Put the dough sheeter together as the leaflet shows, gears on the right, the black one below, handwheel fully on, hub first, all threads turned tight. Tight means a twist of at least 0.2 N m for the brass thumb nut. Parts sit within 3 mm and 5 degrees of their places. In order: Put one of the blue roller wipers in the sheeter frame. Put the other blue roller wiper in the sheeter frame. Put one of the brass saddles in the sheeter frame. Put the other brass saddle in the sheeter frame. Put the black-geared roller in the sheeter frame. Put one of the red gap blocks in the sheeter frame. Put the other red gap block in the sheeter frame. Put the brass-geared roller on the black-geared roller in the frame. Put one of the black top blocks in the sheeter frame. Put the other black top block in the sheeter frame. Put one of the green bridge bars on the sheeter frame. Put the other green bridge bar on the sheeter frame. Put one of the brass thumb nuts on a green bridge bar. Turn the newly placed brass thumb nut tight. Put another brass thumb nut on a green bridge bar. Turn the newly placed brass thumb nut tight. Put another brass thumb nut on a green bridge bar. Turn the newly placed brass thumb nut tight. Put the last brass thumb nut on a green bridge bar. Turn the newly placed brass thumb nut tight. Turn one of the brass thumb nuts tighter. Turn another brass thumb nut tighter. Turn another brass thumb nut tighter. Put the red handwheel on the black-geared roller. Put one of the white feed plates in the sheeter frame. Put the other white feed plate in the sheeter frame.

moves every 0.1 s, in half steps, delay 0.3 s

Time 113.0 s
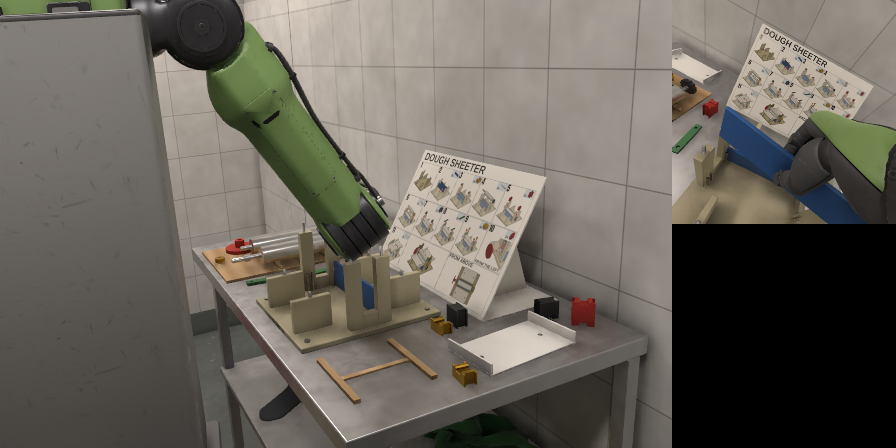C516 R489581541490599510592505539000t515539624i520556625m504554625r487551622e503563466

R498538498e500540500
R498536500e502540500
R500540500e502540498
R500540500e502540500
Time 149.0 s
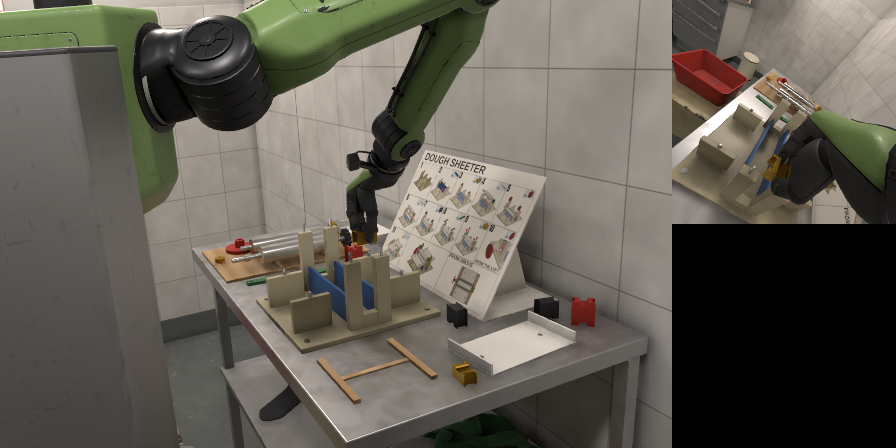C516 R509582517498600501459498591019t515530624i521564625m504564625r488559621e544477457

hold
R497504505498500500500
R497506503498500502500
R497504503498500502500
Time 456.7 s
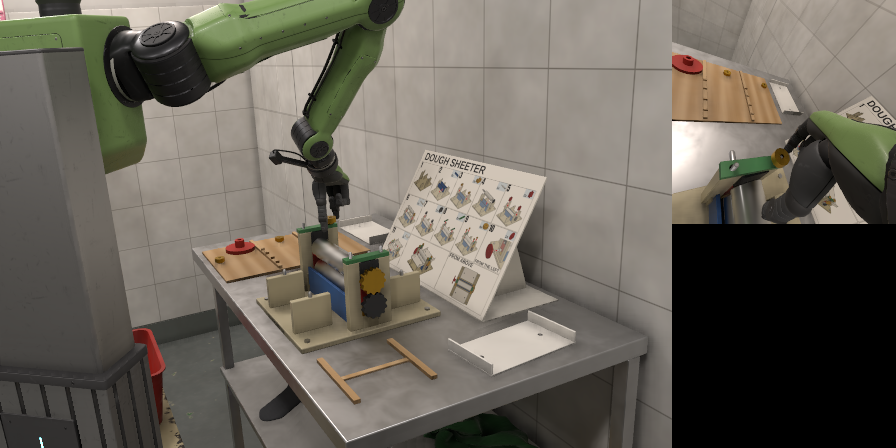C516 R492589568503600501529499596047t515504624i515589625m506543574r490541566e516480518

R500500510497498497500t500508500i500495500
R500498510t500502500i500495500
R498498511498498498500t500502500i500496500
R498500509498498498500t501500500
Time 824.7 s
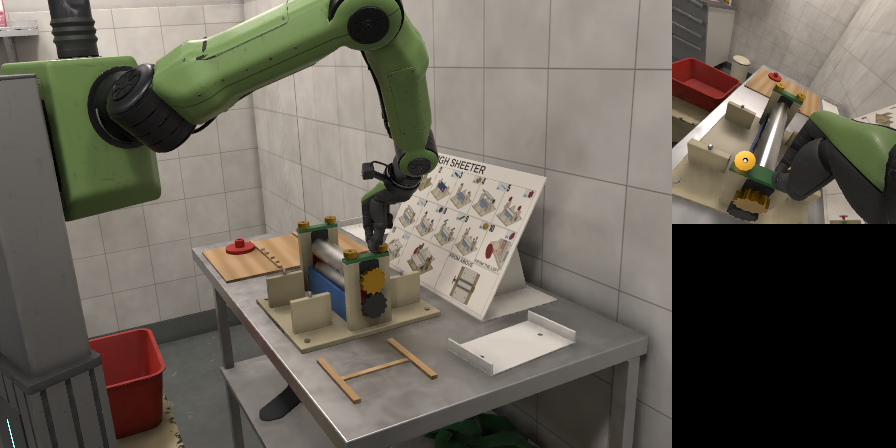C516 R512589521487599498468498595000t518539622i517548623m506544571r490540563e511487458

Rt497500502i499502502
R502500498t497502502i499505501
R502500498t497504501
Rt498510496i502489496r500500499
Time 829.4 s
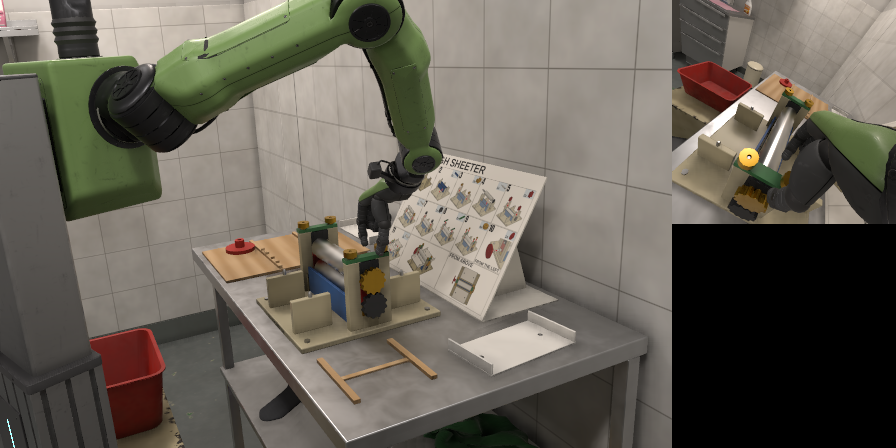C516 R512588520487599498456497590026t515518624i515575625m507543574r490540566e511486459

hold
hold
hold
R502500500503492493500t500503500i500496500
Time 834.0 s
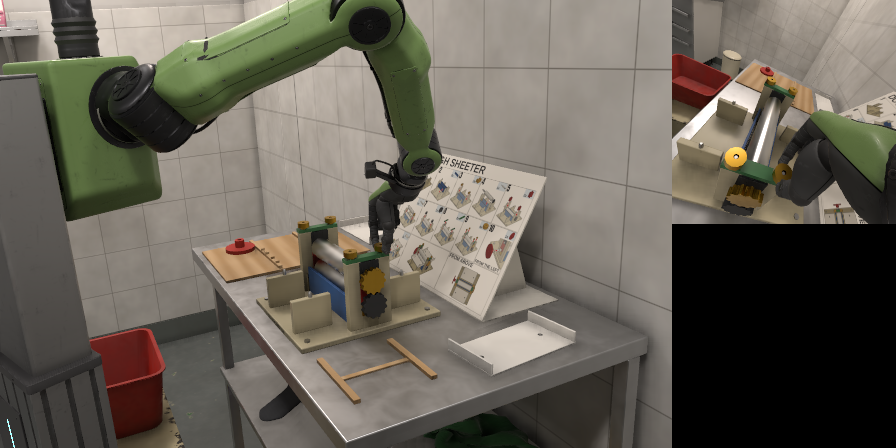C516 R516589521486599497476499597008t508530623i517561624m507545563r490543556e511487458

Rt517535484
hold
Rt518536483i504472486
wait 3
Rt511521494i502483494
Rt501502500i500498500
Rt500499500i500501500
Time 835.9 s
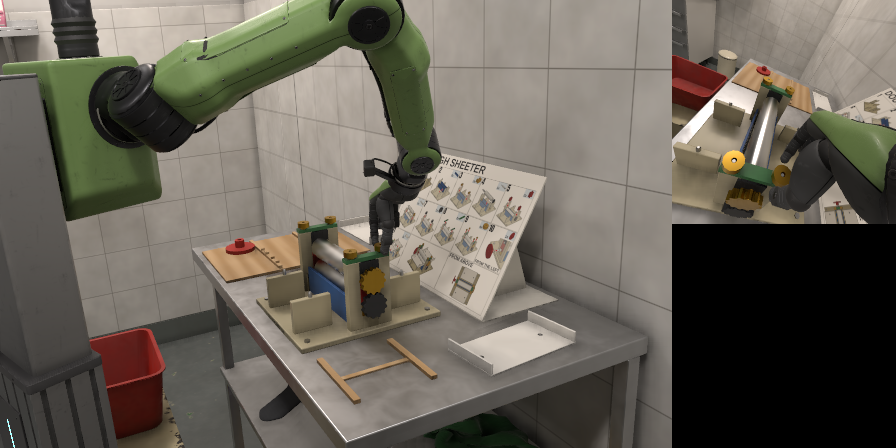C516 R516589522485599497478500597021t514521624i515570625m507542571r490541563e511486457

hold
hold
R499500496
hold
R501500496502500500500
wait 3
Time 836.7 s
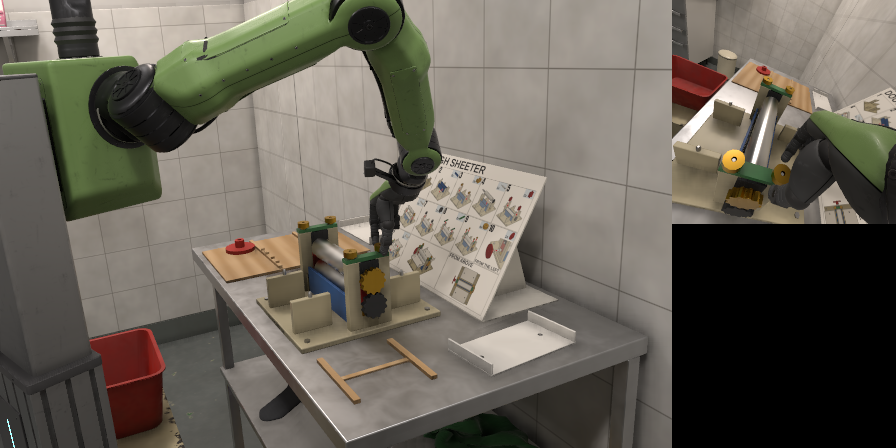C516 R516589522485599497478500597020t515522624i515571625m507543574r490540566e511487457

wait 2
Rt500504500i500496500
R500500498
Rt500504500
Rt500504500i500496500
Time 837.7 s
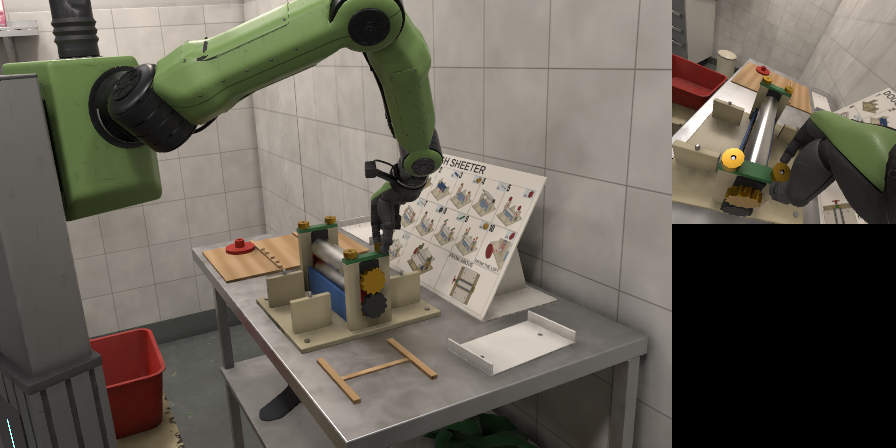C516 R516589521486599498478499597014t515526624i515567625m507543574r490540566e511487457

Rt501518495i502486495m500500499r500500499
Rt503531489i505473488m500500497r500500497
Rt503526491i504478491
Rt504527490i505476490m500500497r500500497
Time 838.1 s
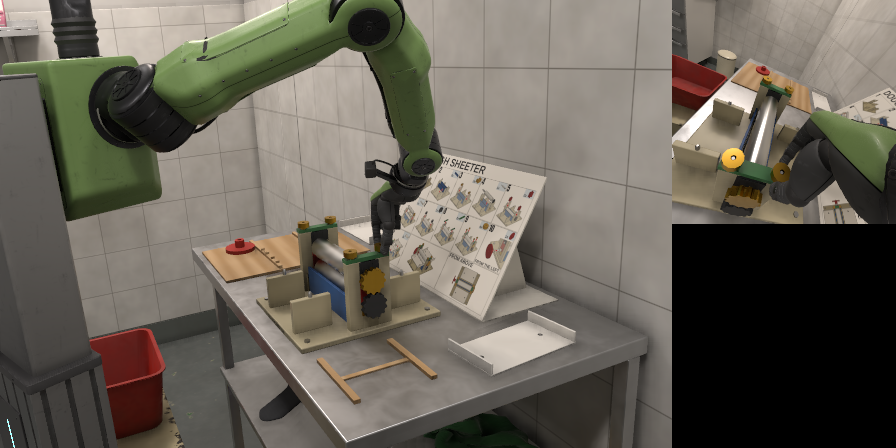C516 R516589521486599498478499597013t515525624i515564625m507543574r490540566e511487457

Rt505531488i505472487m500500497r500500497
R496498499500500500500t505533486i500470485m500500497
Rt506536483i495473485m500500497r500500497
R509498502500504498500t510541479i501466479m500500497
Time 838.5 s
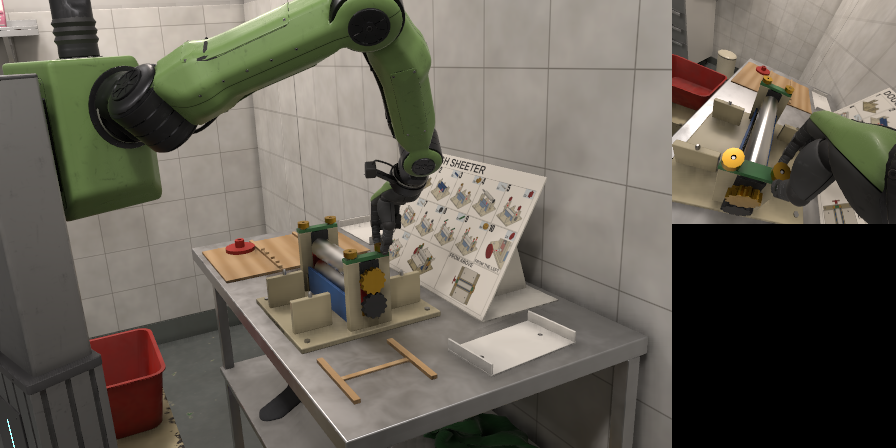C516 R516589521486599498478499597008t515529624i521562625m507543571r490540563e511487457

R515500505500508500500i505466479m500500497r500501497
R521498504500510500500t506540479i505468480m500500497
R529498502500510500500t501526485i505472482m500501498r500501498
R529500500502512500500r500501499
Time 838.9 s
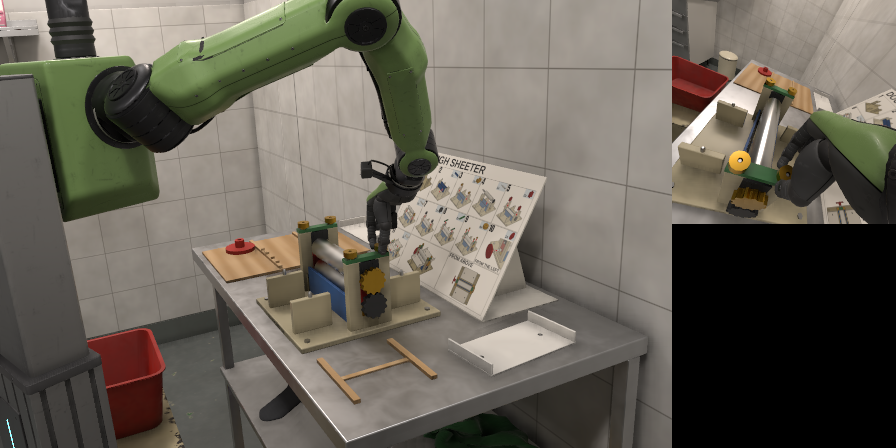C516 R513589521484599497478499598000t517536622i519551621m507543566r490540559e511487457

R531500500502512500500t493488507i498508504m499500510r500499509
R531500500500510498500t492491507i498505504
Rt492492506i499502502
Rt490495504i499500500
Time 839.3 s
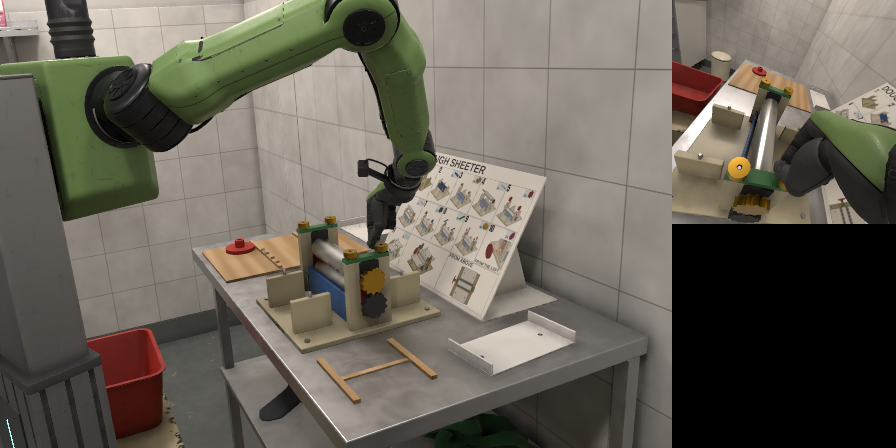C516 R513589522482598498485499599000t523549618i518551622m507544564r490542557e511488455

Rt491507497i503483493m500500499r500500499
Rt492522487i506468483m500500497r500500497
Rt495533476i510457471
R520504496502502498500t495531478i509458472m500500497r500500497
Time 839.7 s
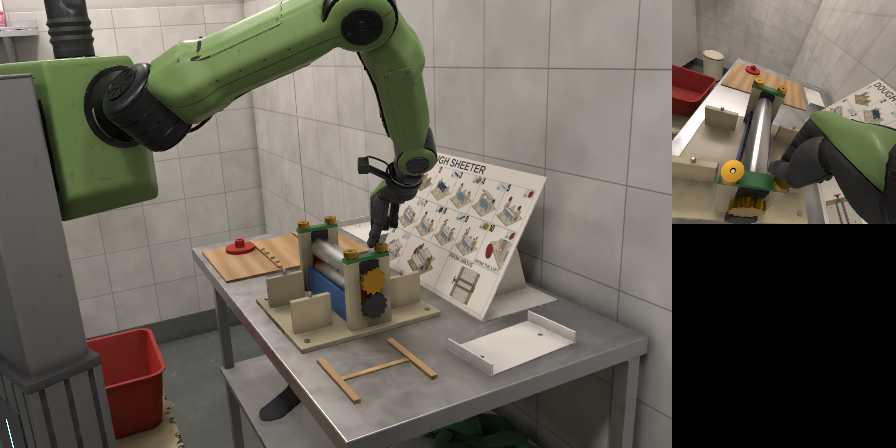C516 R515588522482598498488499599000t528548623i516558626m506544574r490540566e511487456

Rt496521485m500500497r500500497
Rt495518487i509462474m500500497r500500497
R514502489m500500497r500500497
R512504489500502500500i509461474m500500497r500501497
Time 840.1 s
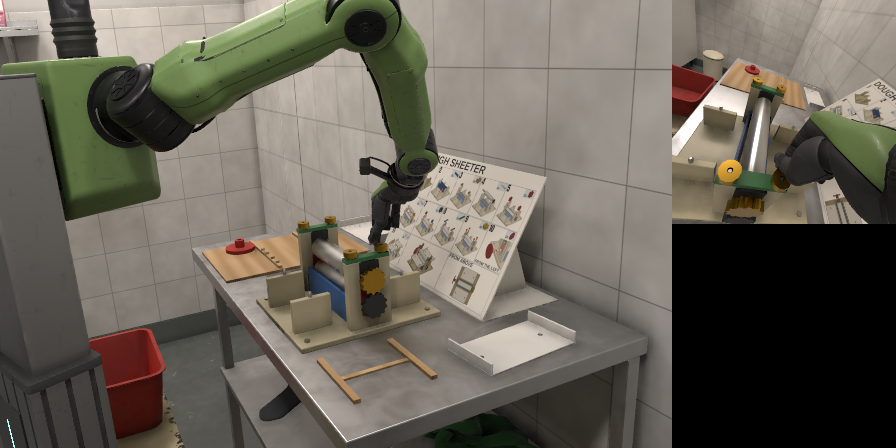C516 R515589523482598498488499599000t527560616i516554624m506544570r490540562e511488455

Rm500500497r500501497
Rm500500497
R502500491500500500500m500500497r500501498
Rt495517486i508461475m500501498
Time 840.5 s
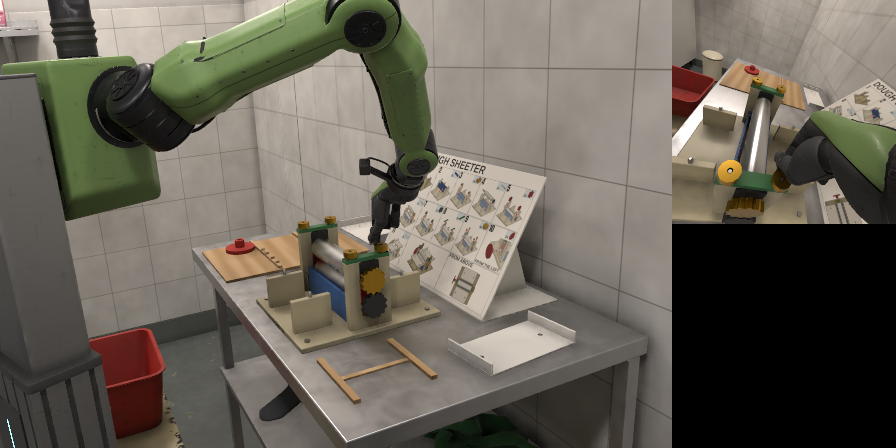C516 R515588523482598499488499599000t526560616i516555624m506544567r490541559e511488455

Rt496517486m500501498r500501499
Ri508462476
Rt496517486
R500500492t496515487i507464478r499501499
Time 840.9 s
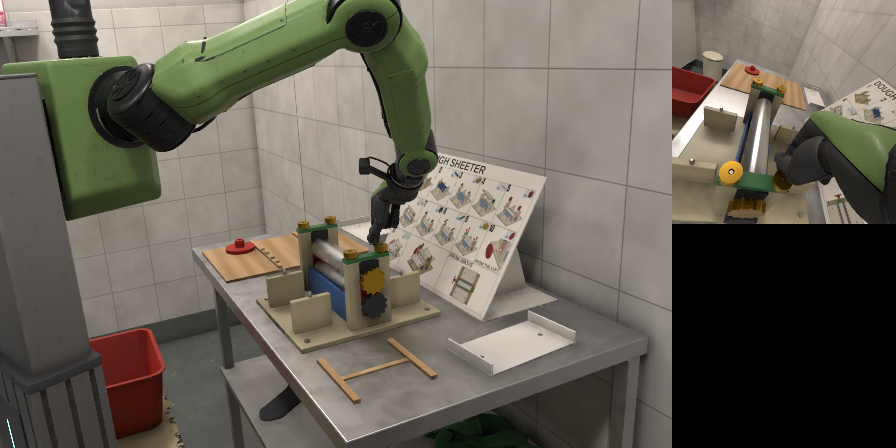C516 R515588523481598498488499599000t526560616i516555624m506544564r490542556e511487455

Rt495509492i505470485m500501497r499501498
Rt494503496i502477491r500501498
Rt493497500i500485496r500501498
Rt491491502i497494498m500501498r500501498
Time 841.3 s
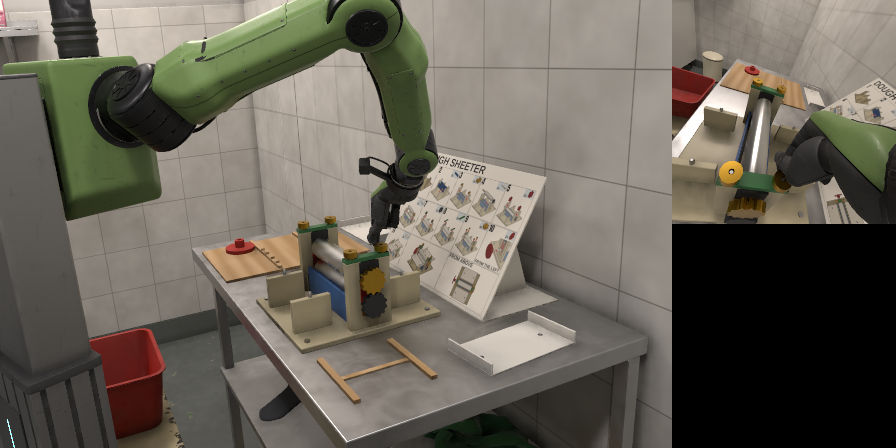C516 R515588523481598498488499599000t527559615i516554624m506545562r490543555e511487455

Rt491486504i497500500m501500500r500501499
Rt493488503m500499503r500500502
Ri498499499m500498506r500499505
R501500496500500500500i499498499m500498506r500498505
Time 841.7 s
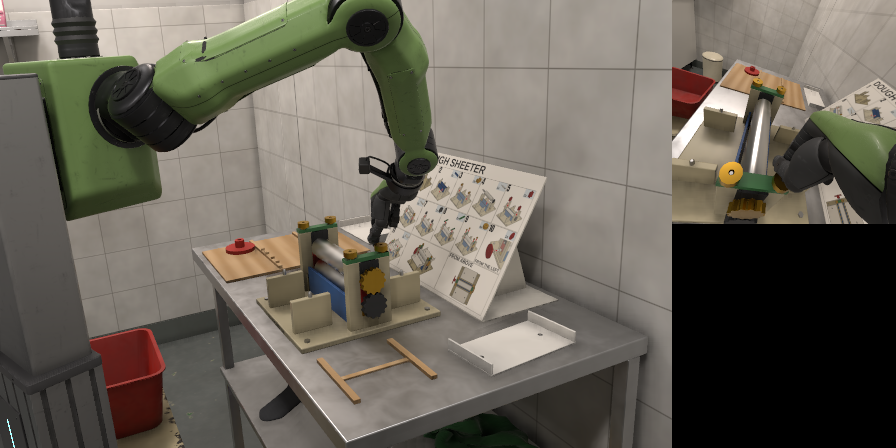C516 R515588523481598499488499599000t526553616i516555626m506546559r490544553e511487455

Rm500499504r500498504
Rm500500503
Rt495494503m500500502r500500502
Ri498498499
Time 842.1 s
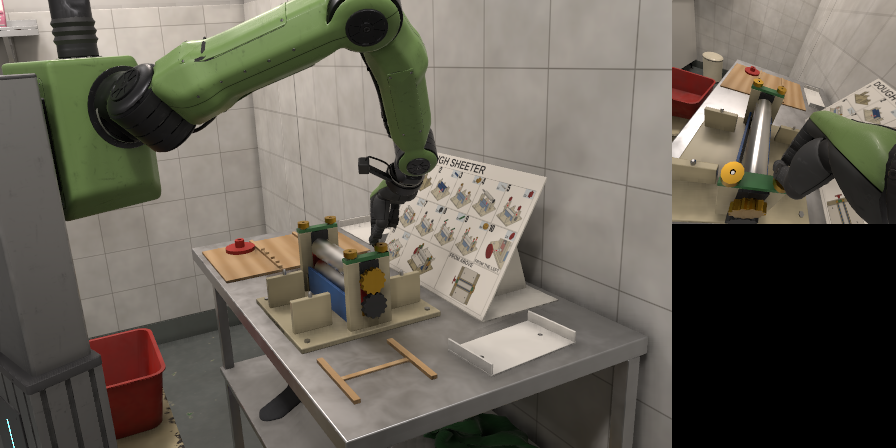C516 R514588523481598499488499599000t523548616i516557626m507544565r490542557e511487455

R505502495t495491504i498500500m500500501r500500502
R509504492t495484504i497508501m500500502r500499503
Rt495476504i497514502r500499505
Rt494474505i497514501m500500502r500499505
Rt491471507m500500502
Rt490473507m500500502
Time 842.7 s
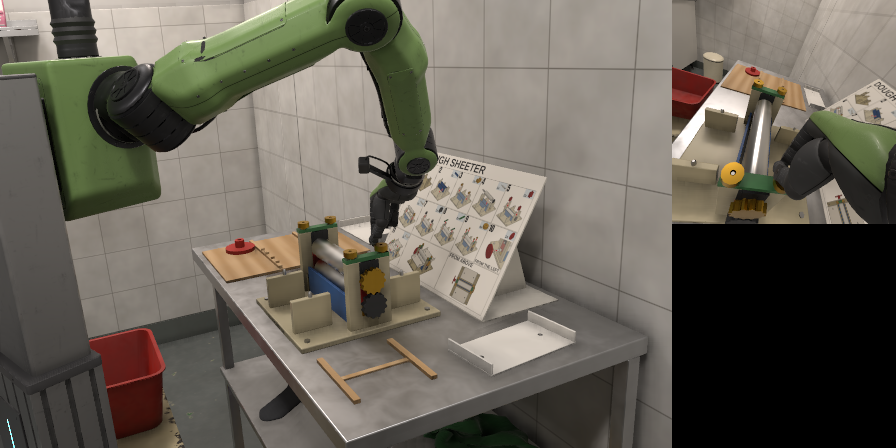C516 R515588523480598498488499599000t523546616i515561627m507544569r490541562e511487455

R504510491t488473507m500500502
R504512491t488476506m500500502
R504514491t487478505i499500500
R506516489502500500500t487479504m499500502
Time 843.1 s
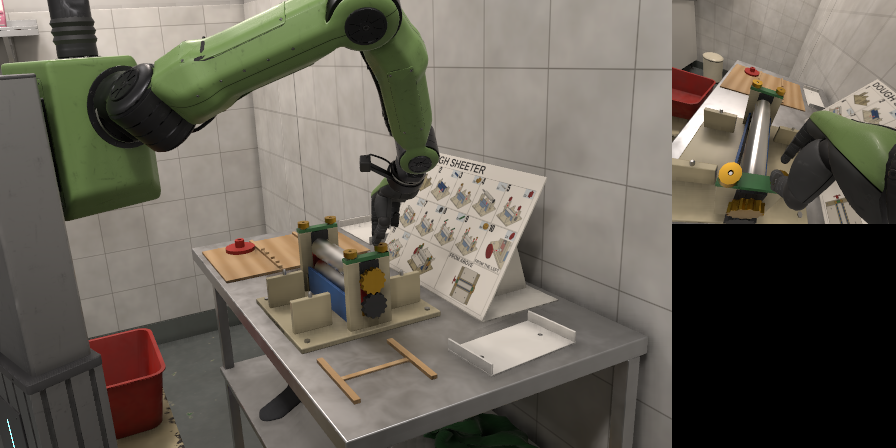C516 R515587523481598499488499599008t521535618i514572628m507544571r490540566e511487456

Rt487479504
Rt486479504
Rt485478504
Rt485477503
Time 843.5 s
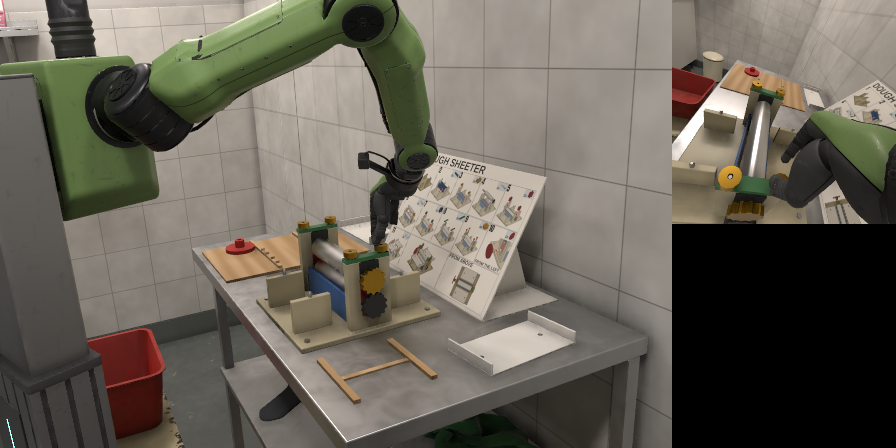C516 R515586523481598498488500599012t519532621i514573628m506544573r490540566e510486456

Rt484476502
Rt484474501
Rt484473501
Rt484472501
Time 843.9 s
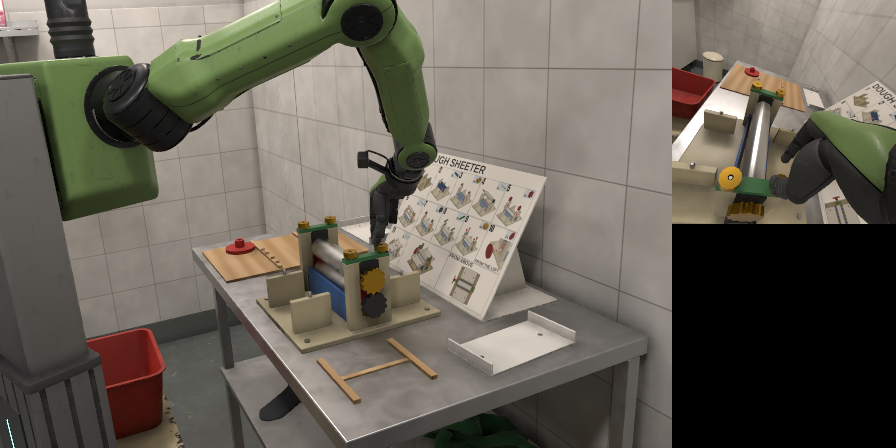C516 R514586523481598498488500599012t518532623i514573628m506544574r490540566e510486456

Rt484470500
Rt484468500
Rt483467500
Rt483466499
Rt483464499
Rt483463498
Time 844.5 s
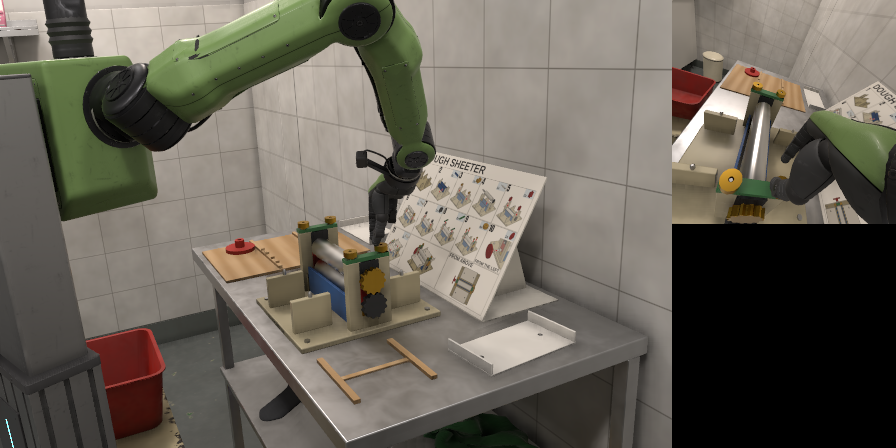C516 R514586524481598498488500599013t517530624i514573628m506544574r490540566e510486456

Rt482462497
hold
Rt483463497
Rt483464498
Rt484466498
Rt484467499
Rt484469499
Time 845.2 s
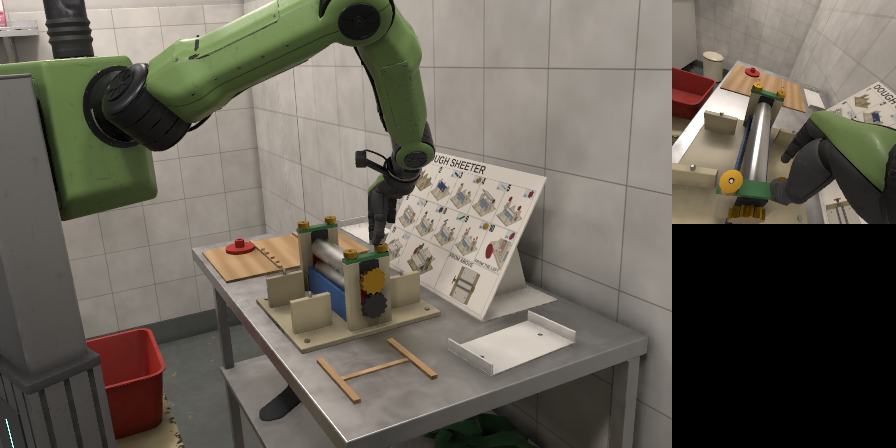C516 R514586524481598498488500599015t516529623i514573628m506544574r490540566e510486456

Rt484470499
Rt485470500
Rt485471500
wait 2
Rt485471500
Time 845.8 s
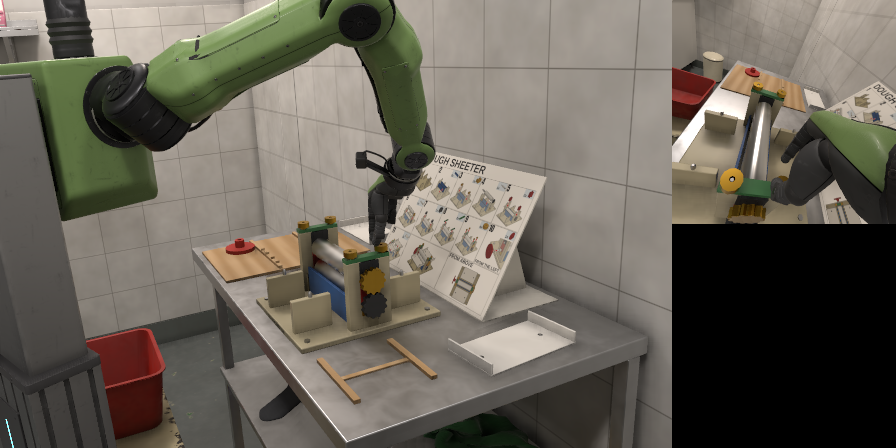C516 R514586523481598498488500599014t516530622i514573628m506544574r490540566e510486456

hold
hold
Rt485472501
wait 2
Rt485473502
hold
Rt485473501
Rt485472501
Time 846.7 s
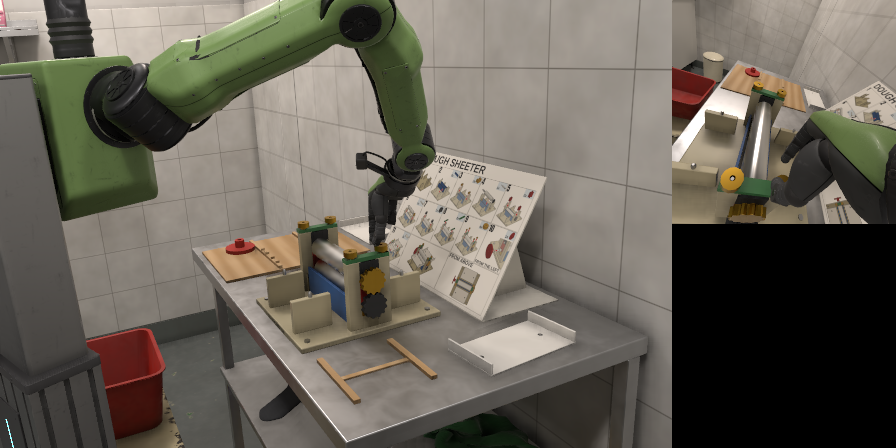C516 R514586523481598498488499599014t516530621i514573628m506544574r490540566e510486456

Rt485471501
Rt485472501
hold
Rt485471501
hold
hold
R514516487
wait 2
Rt488477501
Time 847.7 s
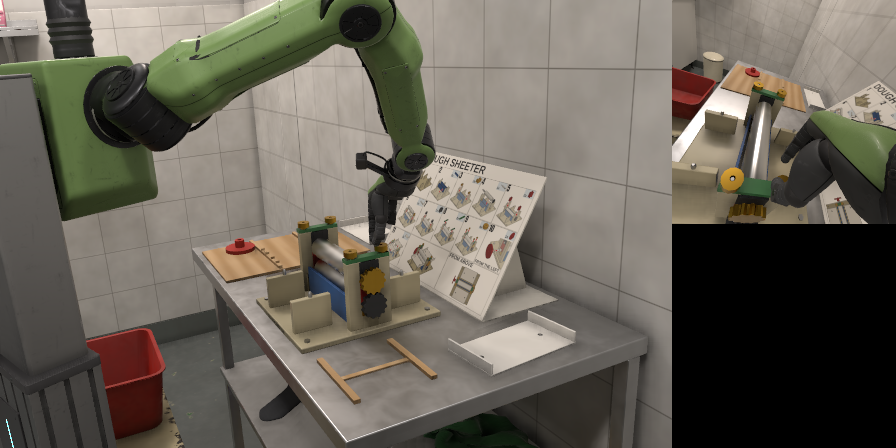C516 R514586523481598498488500599014t516529621i514573628m506544574r490540566e510486456

Rt506507502
Rt511517502
Rt510517502
Rt505509500
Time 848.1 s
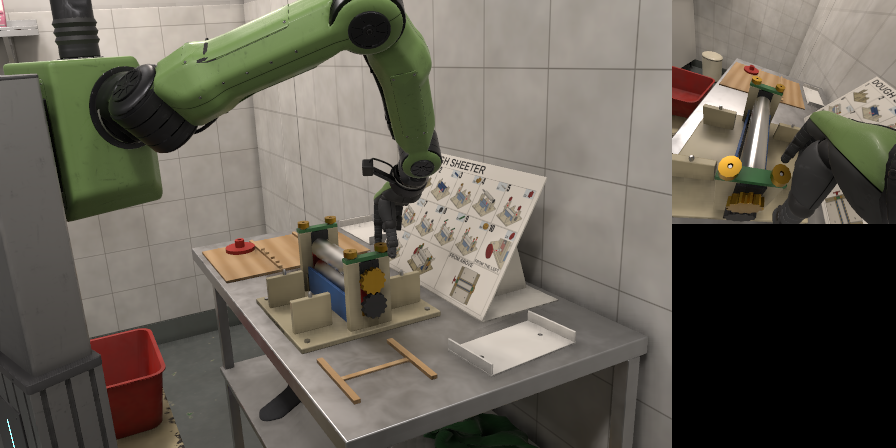C516 R517589522481598499488499599040t502503622i514573628m506544574r490540566e511488455

Rt503504500
R501502496
R497500497
R493498497500500500500
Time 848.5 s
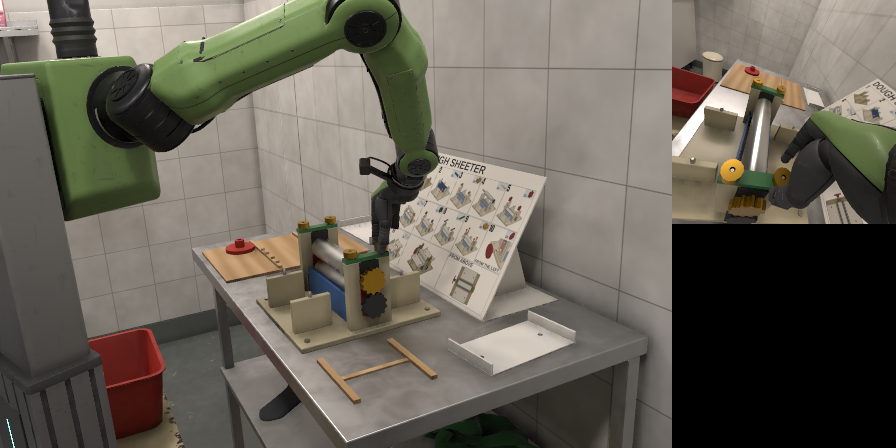C516 R515588522481598499488499599022t514522625i514573628m506544574r490540566e511488455

hold
hold
hold
hold
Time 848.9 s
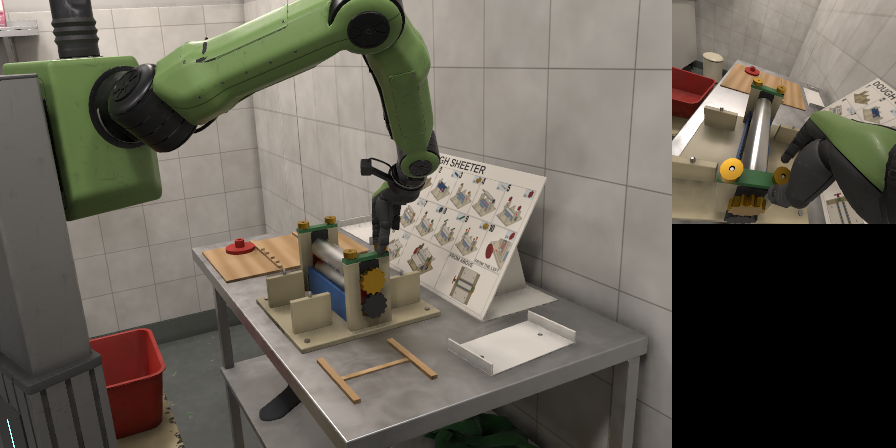C516 R515588522481598499488499599022t515522625i514573628m506544574r490540566e511488455

hold
hold
hold
hold
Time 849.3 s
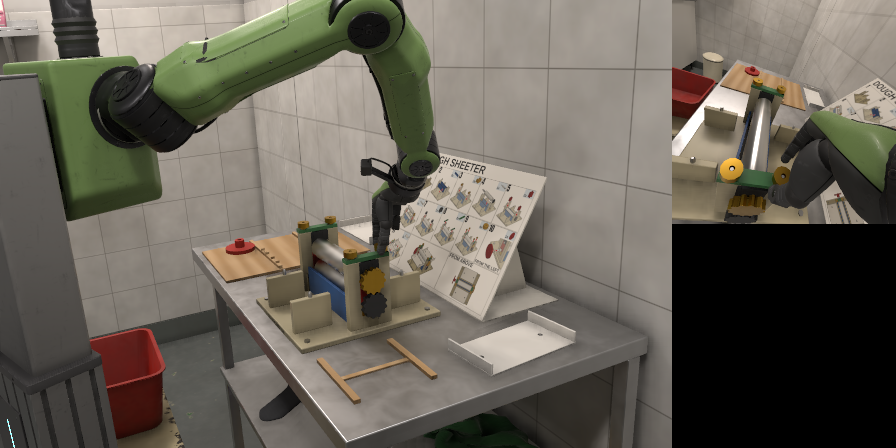C516 R515588522481598499488499599022t515522625i514573628m506544574r490540566e511488455

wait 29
R503498493500500502500t500505500i499495500
R506500491501498504500t500497500i499503500
R508502488t500488500i499512500
R507500486502498502500t500480500i499519499
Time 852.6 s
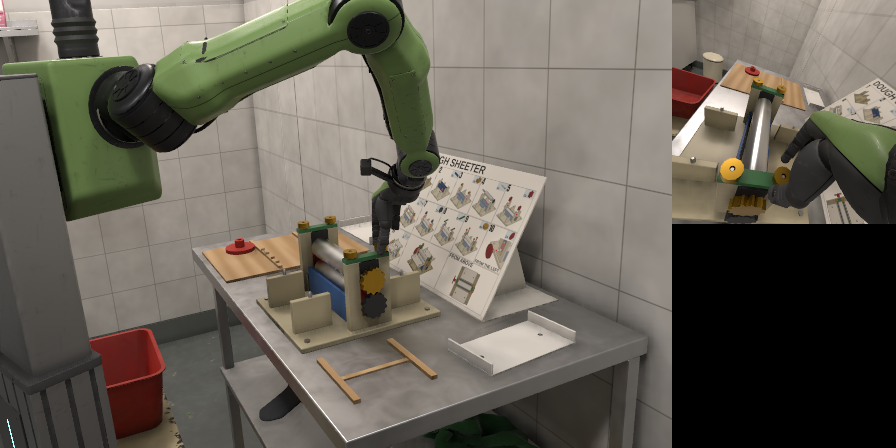C516 R515588522480598499488499599021t515522625i514572628m506544574r490540566e511488455

R505500487503498503500m500499500
R505500487i500509498
R508500488501500504500i500505499
R507500486501498504500
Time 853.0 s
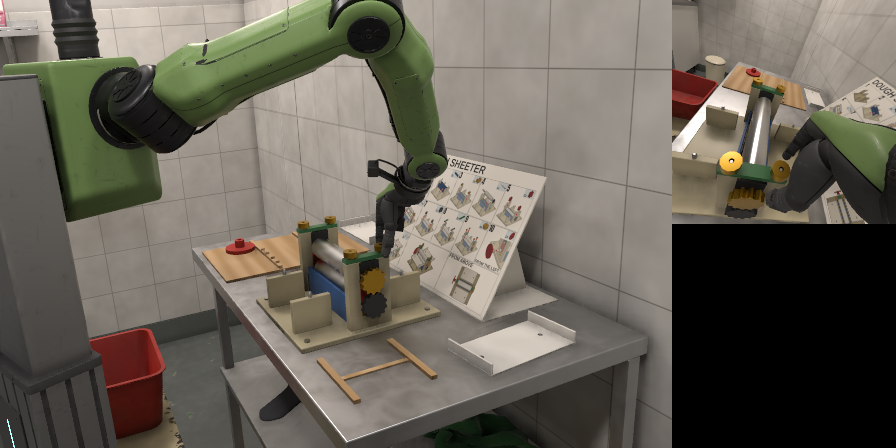C516 R517589520478598500486497599041t515509625i513585628m506544575r490540566e511490453

R505502487503498503500
R505500487
R505500487501500504500
R505500487501498504500
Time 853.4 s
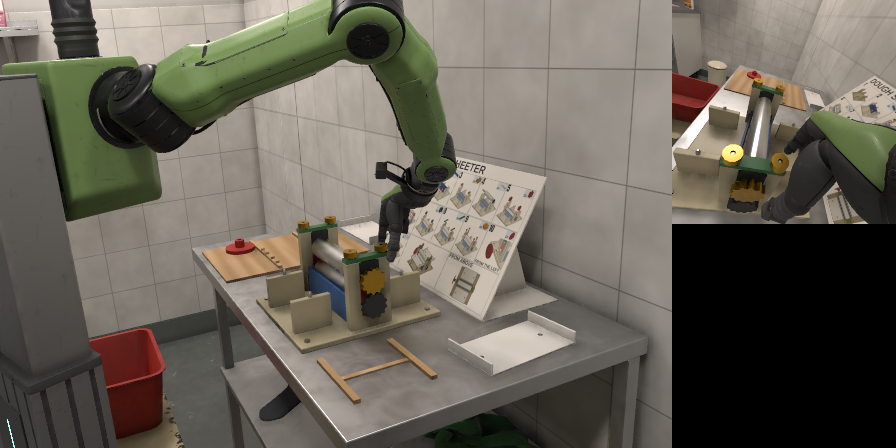C516 R519589518475597501485496599048t515504625i513589628m506543575r490540566e511492451

R502500491
hold
hold
hold
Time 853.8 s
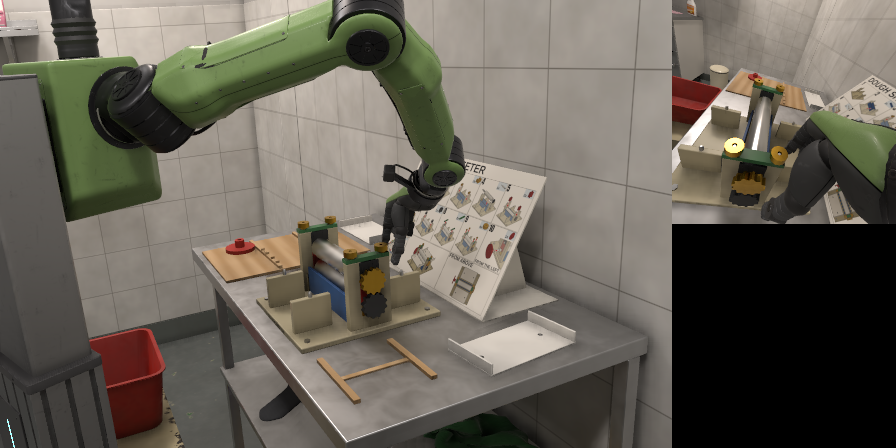C516 R520589516473596502485494599048t515504625i514589628m506543575r490540566e511493450

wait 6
R500498490502500502500
R501496485503498505500
R501498484503496505500
R501500484501496506500i500503500
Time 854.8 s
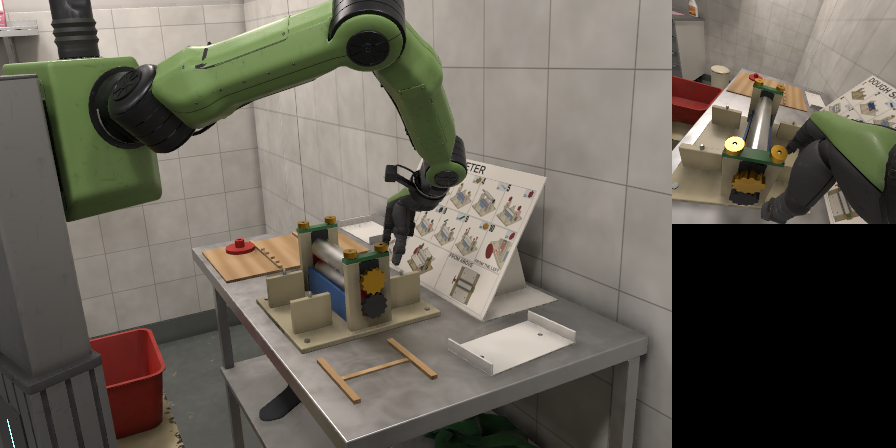C516 R520589515473596502485494599048t515504625i513589628m506543575r490540566e511493450

R500500482501498506500i501501499
R498500482i501502498
R498498488502498502500i503499498
Ri503499498
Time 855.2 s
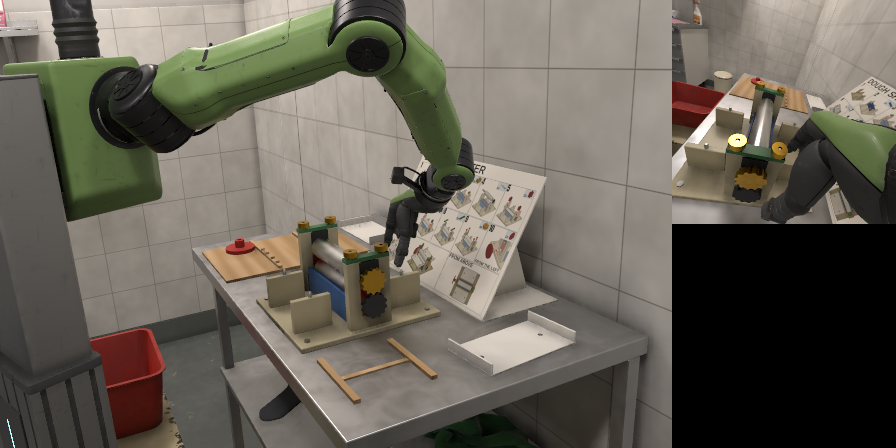C516 R521589513469595503483492598050t515504625i513593627m506543575r490540566e511495449

Ri504497499
Ri504496500
Ri504494500
R493496504500500498500i504493501
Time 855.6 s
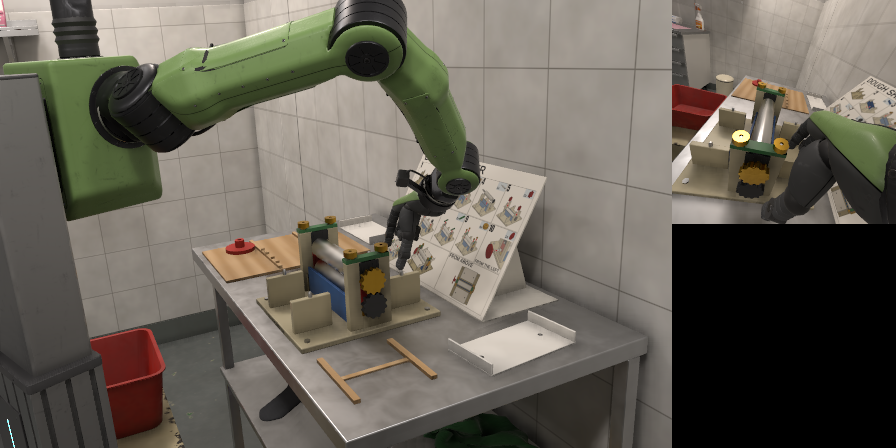C516 R522589511468595504483490598052t515504625i513598623m506543575r490540566e511496448

R492494510499500496500i504492501
R494494511499500494500i504492501
R498496509499502494500i503493501
R501496506499502496500
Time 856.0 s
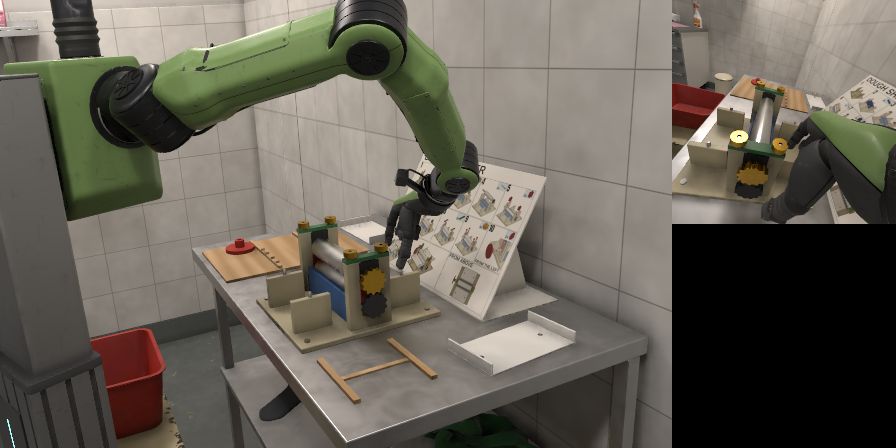C516 R522589512469595503484492598050t515504625i515593623m506543575r490540566e511495448

R503496503499502496500i501497502
hold
Ri498501501
Ri497503500
